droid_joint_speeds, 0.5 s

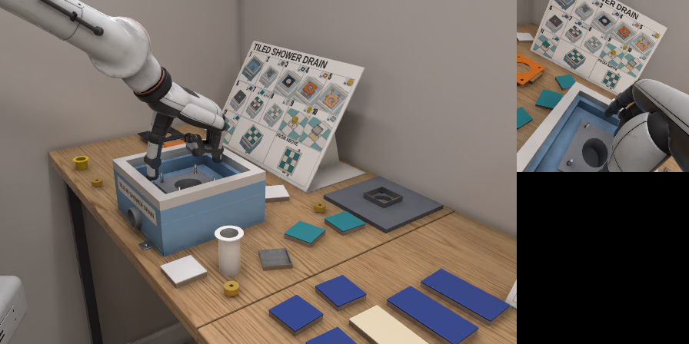R joints 53 -8 131 14 23 -15, 406 -357 113, 16 10 -98, 55 -84 1, 83, tips 21 -4 177, 21 137 178, 9 62 105, -14 57 94, -31 56 84. Torso joints 458. Base. Camera -486 -464 492, 91 -4 -41, -3 -100 1

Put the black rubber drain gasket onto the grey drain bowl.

[-0.48, 0.21, -0.37, -0.89, 0.16, 1.11, 0.39, 0.000, 0.000, 0.000, 0.000, 0.000, 0.000, 0.000, 0.000, 0.000, 0.000, 0.000, 0.000, 0.001, -0.002, 0.002, 0.000, 0.000, 0.000, 0.000]
